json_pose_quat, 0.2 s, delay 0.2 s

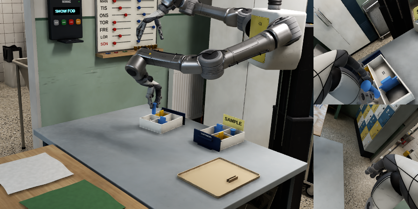R 636 -202 409, 0 0 -100, 100 0 0, 104, tips 9 -10 133, 25 112 135, 7 113 135, -11 113 131. L 653 84 123, -3 -1 -100, 75 66 -3, 11, tips 16 -35 134, 26 -63 136, 7 -60 135, -11 -46 61. Base. Camera 924 1846 676, -15 -94 -29, -99 15 3
{"right": {"position": [0.636, -0.202, 0.409], "rotation": [0.000, -0.707, -0.707, 0.001], "gripper": 0.104, "thumb": [0.009, -0.010, 0.133], "index": [0.025, 0.112, 0.135], "middle": [0.007, 0.113, 0.135], "ring": [-0.011, 0.113, 0.131]}, "left": {"position": [0.653, 0.084, 0.123], "rotation": [0.011, -0.414, -0.910, 0.011], "gripper": 0.011, "thumb": [0.016, -0.035, 0.134], "index": [0.026, -0.063, 0.136], "middle": [0.007, -0.060, 0.135], "ring": [-0.011, -0.046, 0.061]}, "base": [0.000, 0.000, 0.000]}

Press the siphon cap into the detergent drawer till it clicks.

{"right": {"position": [0.636, -0.203, 0.409], "rotation": [0.001, -0.707, -0.707, 0.001]}, "left": {"position": [0.666, 0.047, 0.091], "rotation": [0.007, -0.414, -0.910, 0.009], "gripper": 0.000, "thumb": [0.016, -0.045, 0.131], "index": [0.025, -0.056, 0.133], "middle": [0.006, -0.057, 0.133], "ring": [-0.011, -0.045, 0.061]}}
